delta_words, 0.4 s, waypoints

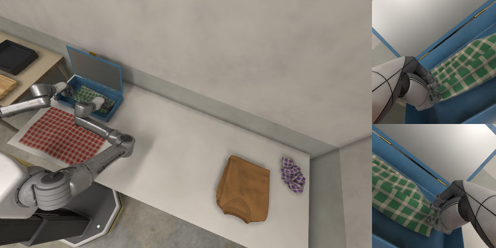R -443 1124 700, 6 98 16, 35 -17 92, 0, tips 18 46 133, 25 63 136, 7 63 136, -11 56 131. L -680 1128 785, 4 99 12, -36 12 -93, 0, tips 18 -46 132, 24 -61 135, 6 -61 135, -11 -55 132. Base. Camera 1982, 12 87 47, 99 -14 0

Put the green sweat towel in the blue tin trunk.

R left 6 down 19 near 15 tipnear 6 tipleft 2 close 1t501518492i498486495m499493497r500500500 L left 4 down 18 near 9 tipnear 4 tipleft 1t501485494i499513495m500507497r500500500 B500500500
